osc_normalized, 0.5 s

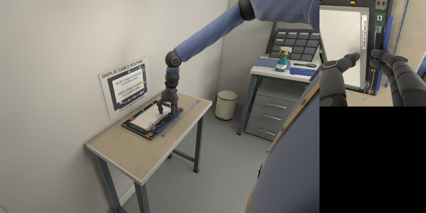R 762 -312 866, 15 3 -99, -97 -17 -15, 29, tips 0 -47 177, 15 4 174, -15 4 174. Base. Camera 164 330 1468, 61 -59 -52, -72 -70 -5

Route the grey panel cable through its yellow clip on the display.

[-0.001, 0.000, -0.079, 0.004, -0.059, 0.035, 0.62, 0.000, 0.000, 0.000, 0.000, 0.000, 0.000, 0.000, 0.000, 0.000, 0.000, 0.000, 0.000]
